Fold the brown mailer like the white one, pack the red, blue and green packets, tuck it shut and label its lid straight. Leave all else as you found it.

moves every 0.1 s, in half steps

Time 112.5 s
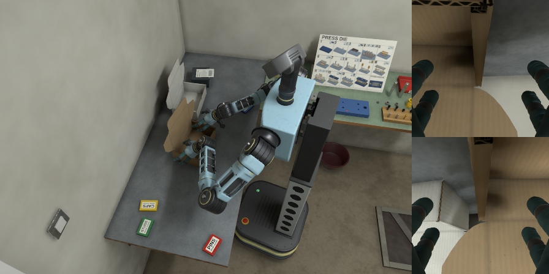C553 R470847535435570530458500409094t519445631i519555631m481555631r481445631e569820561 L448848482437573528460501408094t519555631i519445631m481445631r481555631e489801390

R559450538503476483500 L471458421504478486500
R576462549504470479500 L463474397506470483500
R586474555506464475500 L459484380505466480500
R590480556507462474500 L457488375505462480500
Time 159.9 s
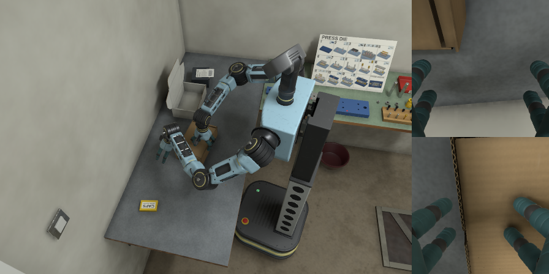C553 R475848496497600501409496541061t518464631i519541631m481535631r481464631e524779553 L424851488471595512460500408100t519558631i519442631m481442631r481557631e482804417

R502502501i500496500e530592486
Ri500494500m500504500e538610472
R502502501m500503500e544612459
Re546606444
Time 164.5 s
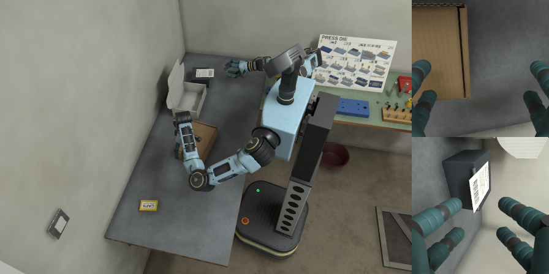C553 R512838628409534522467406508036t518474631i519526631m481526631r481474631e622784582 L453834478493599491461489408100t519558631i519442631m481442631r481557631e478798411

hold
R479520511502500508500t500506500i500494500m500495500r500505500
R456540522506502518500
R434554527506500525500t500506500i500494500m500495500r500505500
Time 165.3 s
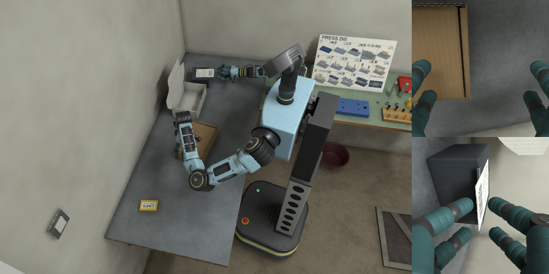C553 R496849635404517523483402504012t518486631i519515631m481517631r481483631e604804580 L453834478493599491461489408100t519558631i519442631m481442631r481557631e478798411

R453506508t500506500i500494500m500495500r500505500
R469502504t500506500i500494500m500495500r500505500
Rt500506500i500494500m500495500r500505500
Rt500505500i500494500m500495500r500505500
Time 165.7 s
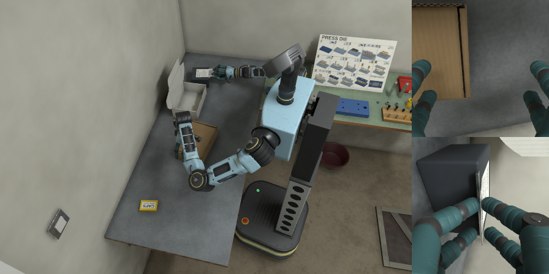C553 R491850636404518523483402504000t518493632i519508632m481511631r481489631e597805580 L453834478493599491461489408100t519558631i519442631m481442631r481557631e478798411

Rm500495500r500505500
Ri500499499m500495500r500505500
R501498498t500504498i500494498m500497499r500503499
R509494496t500508496i500488495m500492496r500508496
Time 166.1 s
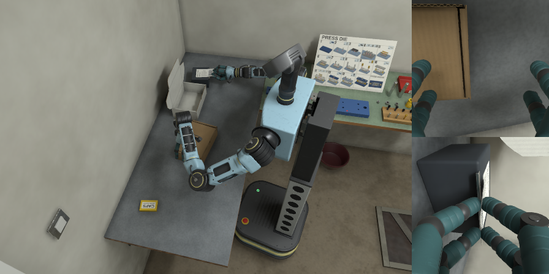C553 R491850636404518523483402504000t518494632i519508632m481507631r481493631e597805580 L453834478493599491461489408100t519558631i519442631m481442631r481557631e478798411

R523490493t500512494i500482491m500487493r500513493
R541484487t500513493i500482490m500486492
R554476484r500511494
R563470482
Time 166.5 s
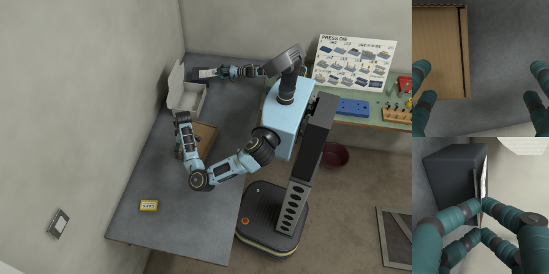C553 R498847635404518523483402505000t518495631i519507631m481504629r481496630e603803580 L453834478493599491461489408100t519558631i519442631m481442631r481557631e478798411

R565466482t501511495
R571462480
R574458480
R575454478e575466478
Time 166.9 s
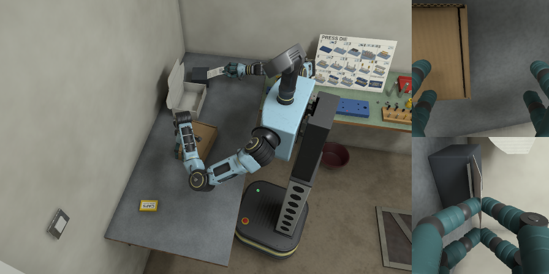C553 R509841632404518523482402505000t519495631i519507631m481504629r481496630e616798579 L453834478494599491461490408100t519558631i519442631m481442631r481557631e478798411

R572452479e570466475
R553464483e548476480
Re523488489
hold
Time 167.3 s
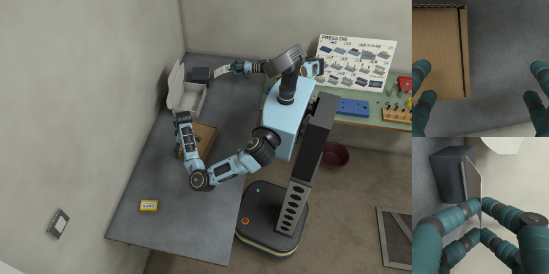C553 R517836630404518523482402504000t519495631i519507631m481504629r481496630e625793575 L453834478493599491461490408100t519558631i519442631m481442631r481557631e478798411

hold
hold
hold
hold
hold
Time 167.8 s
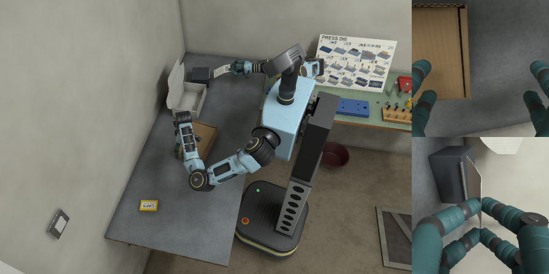C553 R517836630404518523483402504000t519495631i519507631m481504629r481495630e625793575 L453834478493599491461489408100t519558631i519442631m481442631r481557631e478798411

R502498497
hold
R504498498
hold
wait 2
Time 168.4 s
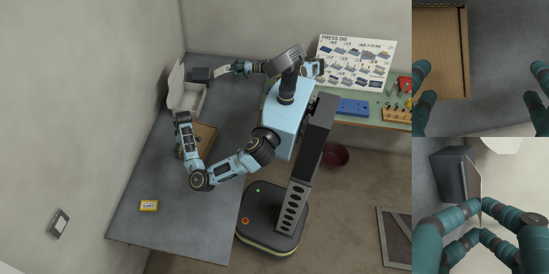C553 R518836630404518523483402504000t519495631i519507631m481503629r481495630e625793575 L453834478493599491461489408100t519558631i519442631m481442631r481557631e478798411

R487486457502488501500
R472474417503476499500 Le495490497
R460466386503468499500
R456462377503464499500 Le490482494
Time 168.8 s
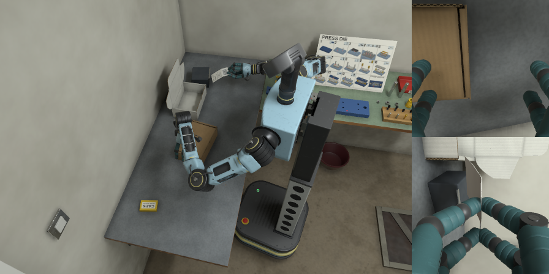C553 R513832617402518511482402501000t519495631i519507631m481503628r481495630e627790576 L453835478493599491461489408100t519558631i519442631m481442631r481557631e478797411

R454464373501462498500
R454468373501458498500 Le490482494
R452474372501458498500
R451478373503456499500t500511495i501482491m500490495 Le491482495
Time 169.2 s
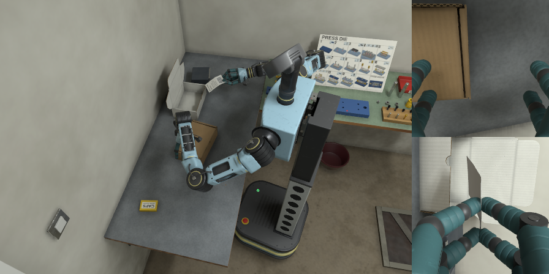C553 R505828595402519489482402496000t519495631i519507631m481503628r481495630e625785579 L453834478493599491461489408100t519558631i519442631m481442631r481557631e476795410

R448484371503454499500i501482491
R445490372504452498500i501482491 Le493484496
R446496375504452498500i501482491 L499498497500498500500
R446500378504452498500i501482491 Le493484496
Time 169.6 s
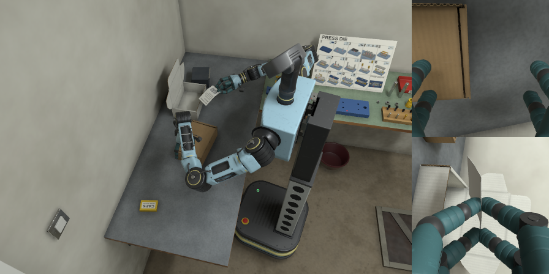C553 R495826574409519464483402490000t518495631i519507631m481503629r481495630e616782586 L453834478493599491462489408100t519558631i519442631m481442631r481557631e475792409

R446504378504454498500i501482491
R445506376505454496500i501482491 L502498497
R441508374505454496500i502482491
R439510375505454496500i502482491
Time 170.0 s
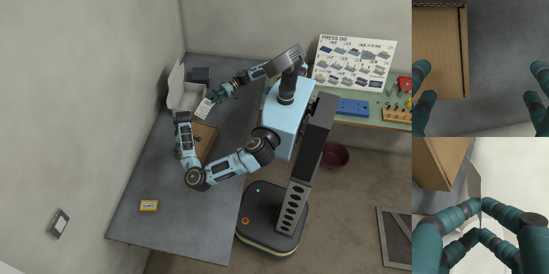C553 R486828553421521442486402484000t518495631i519507631m481503629r481495630e603788589 L453834478493599491462489408100t519558631i519442631m481442631r481557631e475791409

R439512375502456497500i502482491
R439514375504458498500i502482491
R439514375505460496500i502482491
R443516380508462495500i502482491 L503500502
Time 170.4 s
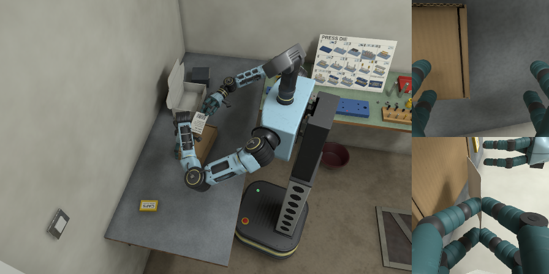C553 R476830532437523426489403480000t518495631i519507631m481503629r481495630e586797587 L453834478493599491462489408100t519558631i519442631m481442631r481557631e475791409

R452522400514470492500i502482491 L507506511
R464530421522478488500i502482491 L513512525
R478534449533488485500i502482491 L519518538
R488536469539496482500i502482491 L521522546
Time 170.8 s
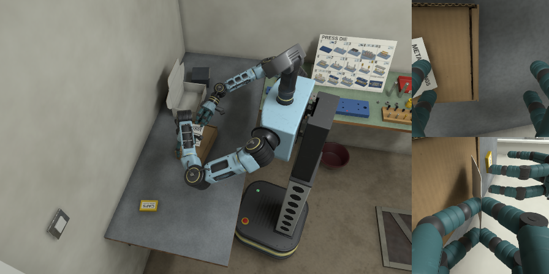C553 R470836519449537422485407465000t518495631i519507631m481503629r481495630e570797585 L454837482494599491462489408100t519558631i519442631m481442631r481557631e475792412

R494532482544498482500i502482491e448448512 L519520542
R497524489541500483500i502482491 L516514531
R499514494531500488500i502482491 L510506518
Ri502482491
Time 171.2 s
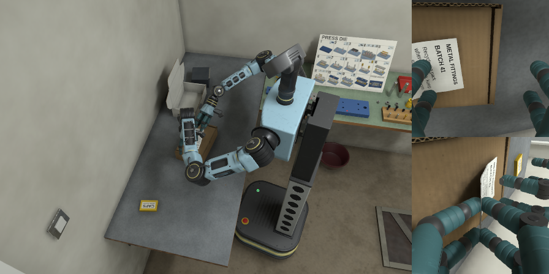C553 R469841518453557432478418447000t518495631i519507631m481504629r481495630e562789587 L457839487494599491462489408100t519558631i519442631m481442631r481557631e475794417

Ri502482491
Ri502482491
Ri502482490
Ri502482491
Ri502482491m500488494 L501500498
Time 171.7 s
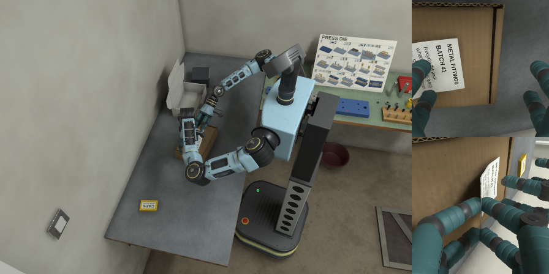C553 R469841518453558433478419446000t518495631i519507631m481505629r481494630e561788587 L457839487493599491462489408100t519558631i519442631m481442631r481557631e475794418

R501500498500502500500i502482491
R505500496501508498500i502482491 L502506501
R509500494503514499500i502482491 L502514504
R507504493510512495500i502482491 L503520507
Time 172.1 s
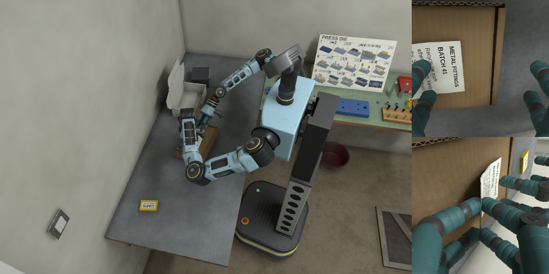C553 R470841517451559435475420446000t518495631i519507631m481505629r481494630e562787587 L457840488494599491462489408100t519558631i519442631m481442631r481557631e475794418

R505508491520506491500i502482491 L505522508
R500512493525502487500i502482491r500514493 L503522507
R500512493525502487500i502482491 L501524506
R498508496517502492500i502482491 L501524503
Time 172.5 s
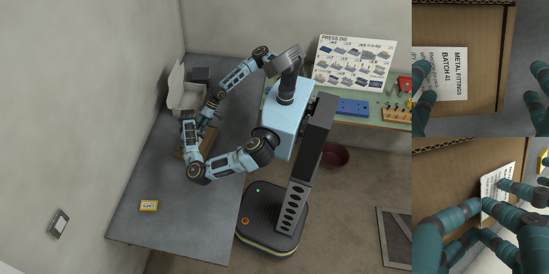C553 R470843516454570445468429437000t518495631i519507631m481505629r481494630e557782587 L457845489494599491462489408100t519558631i519442631m481442631r481557631e476796419

R502504497509500496500i502482491 L502526501502500501500
Ri503482491 L503526499
Ri503482491 L503526499
Rt499511494i503482491 L501526498
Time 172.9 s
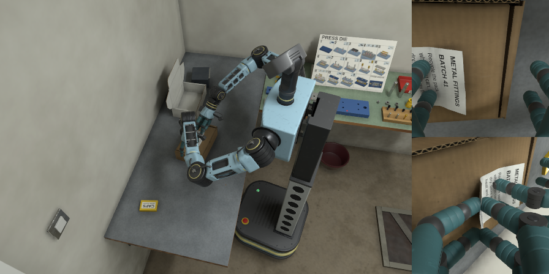C553 R470844516454571447468431435000t518495631i519506632m481505629r481494630e556781587 L457847489494600494462492408100t519558631i519442631m481442631r481557631e476797419

R500500500i503482490
Ri503482491
Ri503483491 Li500501501
Ri503483491
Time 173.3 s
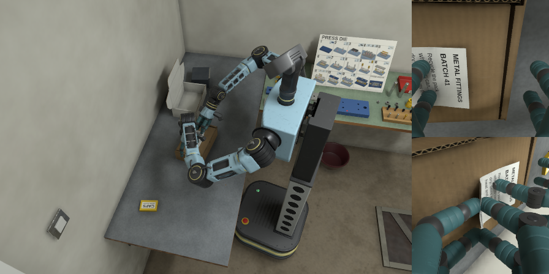C553 R470844516454571447468431435000t518495631i519506631m481503628r481495630e555781586 L457847489494600496462494408100t519558631i519442631m481442631r481557631e477797418

Ri503483491
Ri503483491
Ri503483491 Lm500499501
R498502503i502483491
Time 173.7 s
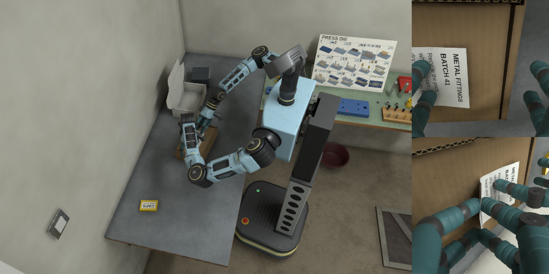C553 R470844516454571447468431435000t518495631i519506631m481503628r481495630e555781586 L457847489495600497462495408100t519558631i519442631m481442631r481557631e477797418

Ri502483491
Ri502483490 Li500501501
Rt500511495i502483491
Ri502483491
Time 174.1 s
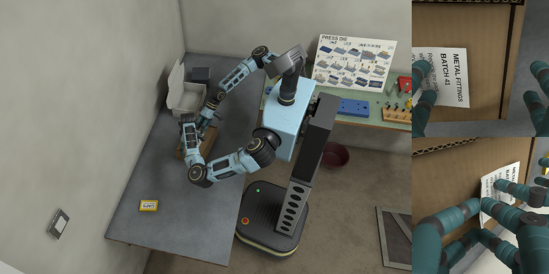C553 R470844516454571447468431435000t518495631i519506631m481503628r481495630e555782586 L457847489494600497462495408100t519558631i519442631m481442631r481557631e477797417

Ri502483491
Ri502483490 Li500501501
R498500503t500507497i501489495m500494497r500508496 Lm500498500
R499496502t500501499i500498499m500499499r500501499
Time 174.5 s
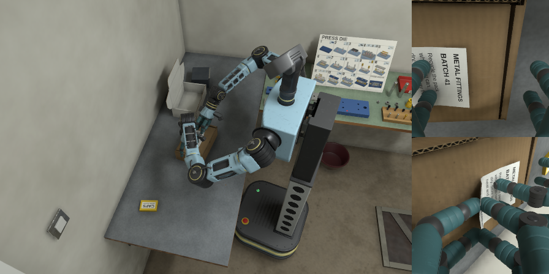C553 R470844516454571447468431435000t518494631i519506631m481503628r481495630e555782586 L457847489494600497462495408100t519558631i519442631m481442631r481557631e477797417

R499494502t500498500i500502500m500502500r500498500
R499492502t500496500i500504500m500504501r500496500
Rt500491500i500509500m500510502r500491501
Rt500482499i500516500m500518503r500485501
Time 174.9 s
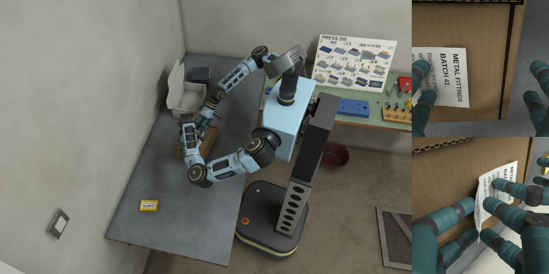C553 R470843516454572447468431435010t518486632i519512632m481509629r481488631e555781586 L457847489495600497462495408101t519558631i519441631m481442631r481557631e477797417

Rt500483498m500515502r500487501
R501498506t500487497i500508499m500510501r500491500 Li500502502
Rm500505500 Li500504502
R505498508t500494499i500499499m500501500r500500499 Lm500501501
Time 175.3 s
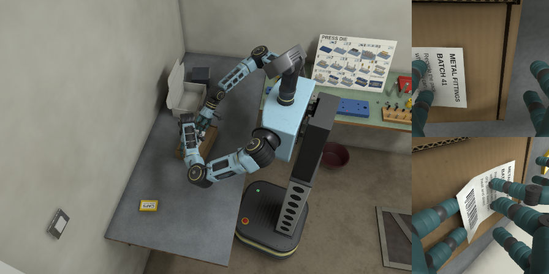C553 R469843516454571447468431435035t518471630i519523631m481522631r481477631e555781586 L457848490495600497462495408104t519558631i519438631m481439631r481557631e477797418

R505496508t500503500i500492498m500493498r500508498 Li500507502m500502501
R505496510t500509499i500486496m500486496r500515496 Lm500503501
R504496509t500510499i500490497m500490497r500511497 Li500508502m500504501
R502498508t500508500i500493498m500494498r500507498 Li500508502
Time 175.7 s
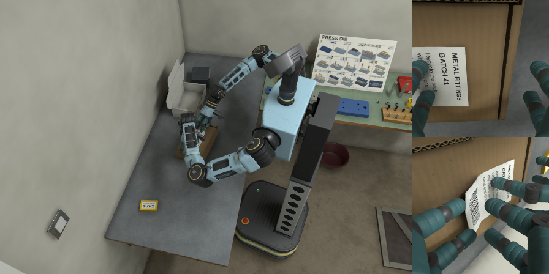C553 R470842518454571447468431435018t518478629i519512628m481512628r481488628e556781587 L457847490495600496462495408102t519558631i519440631m481440631r481557631e477797418

R504498509t500499502i500511503m500511503r500489503 Li500508502m500503501
R507494516 L502520497m500503501
R512490526 Li500508502
R517484541m500505501 Lm500504502
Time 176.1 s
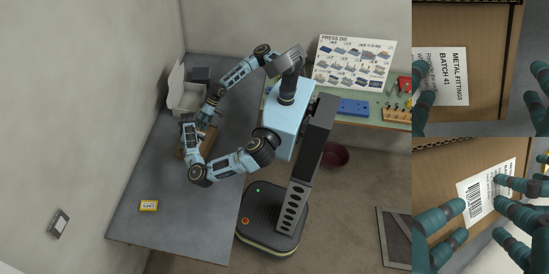C553 R472841521454571447468431435028t518478631i519522631m481521631r481478631e558780588 L457847490495600497462495408101t519558631i519440631m481441631r481557631e477797418

R523478554 Li500509503
R530468570
R535462585
R538458594 Li500509502m500504501
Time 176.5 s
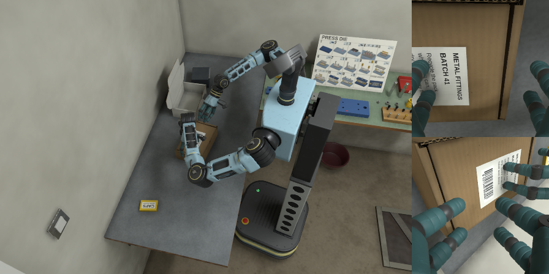C553 R477836533454571447468431435029t518477631i519523631m481523631r481477631e567777592 L457847490495600497462495408101t519558631i519441631m481441631r481557631e477797418

R535462585 Li500510502
R523474554
R510488525 Lm500504501
R503496507
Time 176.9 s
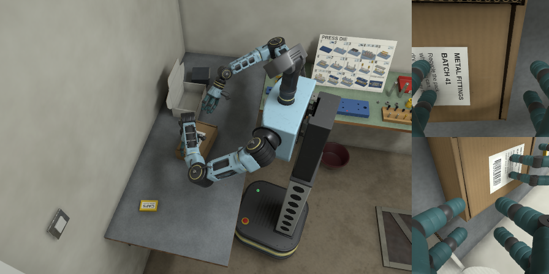C553 R481831542454571447468431435029t518477631i519523631m481523631r481477631e576775595 L457847490495600497462495408100t519558631i519442631m481442631r481557631e477797418

L500520493489500503500
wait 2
Li500510503
hold
R498500496
hold
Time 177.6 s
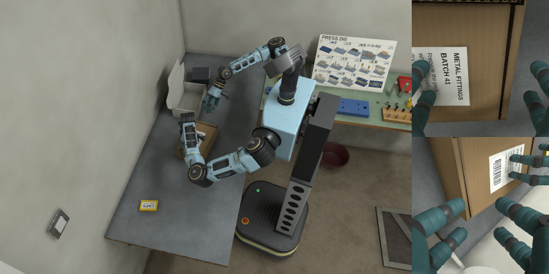C553 R481831542454571447468431435029t518477631i519523631m481523631r481477631e576775595 L457847490495600497462495408101t519558631i519441631m481442631r481557631e477797418

hold
hold
R498486499t500496500i500504500m500504500r500496500 L501498494i500511503
R498472499t500484500i500516500m500516500r500484500 L501478494
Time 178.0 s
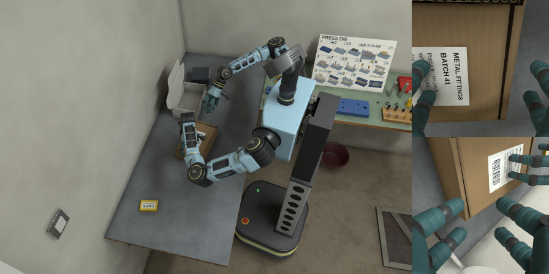C553 R480831542454571447468431435031t518476631i519523631m481523631r481476631e576775595 L457847490495600496462495408101t519558631i519441631m481442631r481557631e477797418

R498470499t500481500i500520500m500520500r500480500 L503468499
R502476497t500485500 L508466510i500506501m500501501
R505486496 L522476540i500495499m500498500
R504492498 L531488564i500492498m500497499
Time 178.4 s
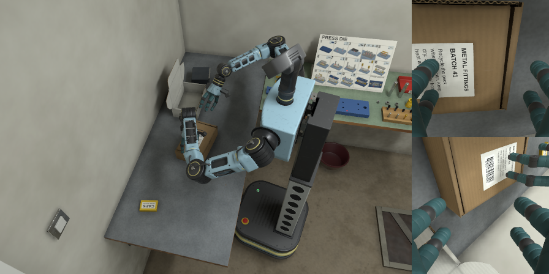C553 R480827542454572447468431435069t518457631i519542631m481542631r481458631e577773595 L459842493494599492462490408094t519558631i519448633m481444632r481557631e476796421

Ri500501500m500501500r500499500 L528500565i500492498
L519510545
L511522521
L504532505
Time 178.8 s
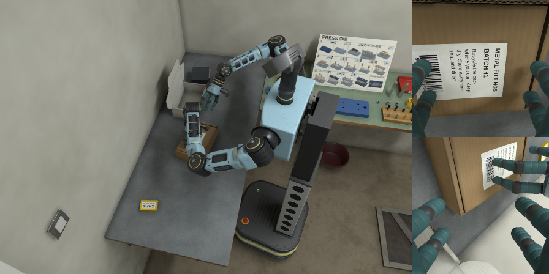C553 R480827542454571447468431435070t518457631i519543631m481543631r481457631e577773595 L462845501493599491462489408099t519558631i519442631m481442631r481557631e477796430

L503530499
L501522498
L502502497
L502486497
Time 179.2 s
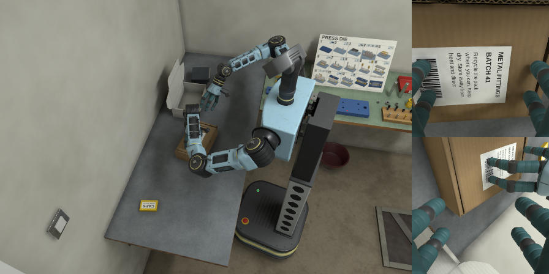C553 R480826542454571447468431435070t518457631i519543631m481543631r481457631e577773595 L462847501494600493462491408100t519558631i519442631m481442631r481557631e477797430

L500476496
L497468489
L487476459
L475486430e488488439
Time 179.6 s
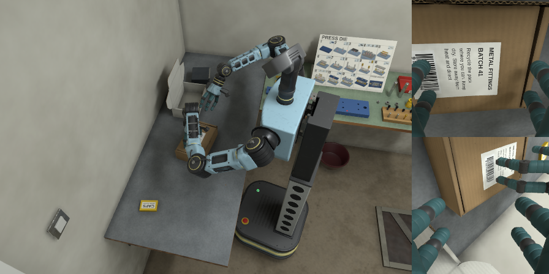C553 R480827542454571447468431435070t518457631i519543631m481543631r481457631e577773595 L461842498493599492462490408100t519558631i519442631m481442631r481557631e476796428

L463496407e491488419
L461500403e496488415
L471506426
L483514455
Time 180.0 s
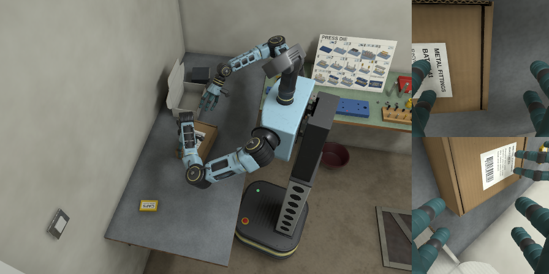C553 R480826542454571447468431435070t518457631i519543631m481543631r481457631e577773595 L455843484493599492462490408100t519558631i519442631m481442631r481557631e476794415

L494524480
L498534492
L499530497
L501518498
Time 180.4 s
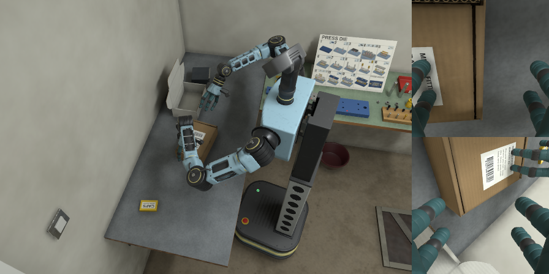C553 R480827542454571447468431435070t518457631i519543631m481543631r481457631e577773595 L454847482494599492462490408100t519558631i519442631m481442631r481557631e476795412

L501498498
L502480497
L504454493i500501500
L505432484
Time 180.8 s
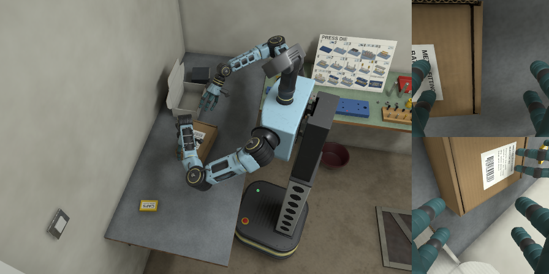C553 R480827542454571447468431435070t518457631i519543631m481543631r481457631e577773595 L454843482494599492462490408100t519558631i519442631m481442631r481557631e476795412

L509414466e485460472
L514402447e480434452
L517394435e481412436
L517398431e487408433
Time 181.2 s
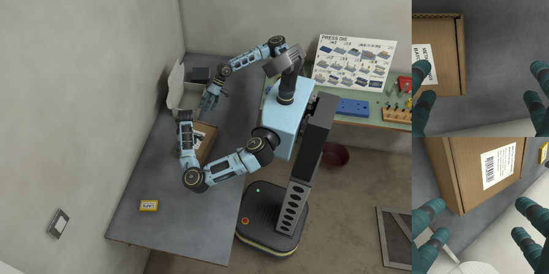C553 R480827542454571447468431435070t518457631i519543631m481543631r481457631e577773595 L456829475493599492462490408099t519558631i519442631m481442631r481557631e473785405

L514426447e493430454
L510460469
hold
L502496497
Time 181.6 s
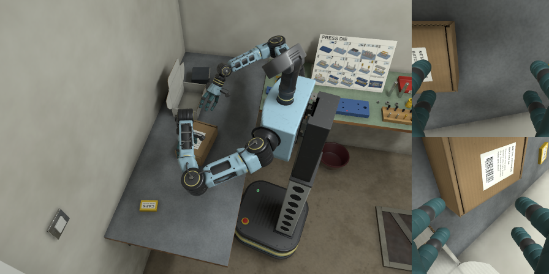C553 R480827542454571447468431435070t518457631i519543631m481543631r481457631e577773595 L457819469493599492462490408099t519558631i519442631m481442631r481557631e473777398

hold
hold
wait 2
R506498499
hold
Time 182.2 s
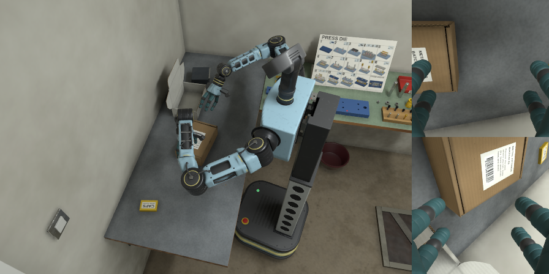C553 R480827542454571447468431435070t518457631i519543631m481543631r481457631e577773595 L457819469493599492462490408099t519558631i519442631m481442631r481557631e473777398

hold
hold
hold
hold
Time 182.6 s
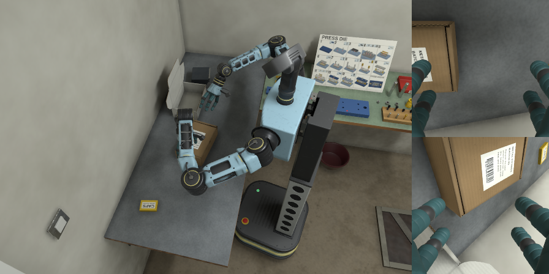C553 R481826542454571447468431435070t518457631i519543631m481543631r481457631e577773595 L457819469493599492462490408099t519558631i519442631m481442631r481557631e473777398

hold
hold
hold
hold
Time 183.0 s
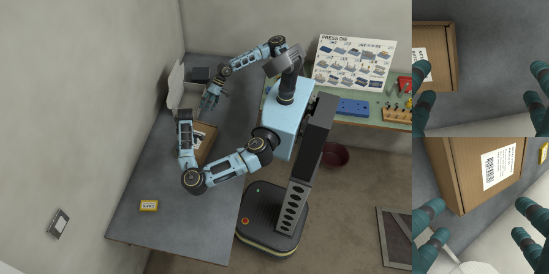C553 R481826542454571447468431435070t518457631i519543631m481543631r481457631e577773595 L457819469493599492462490408099t519558631i519442631m481442631r481557631e473777398

done
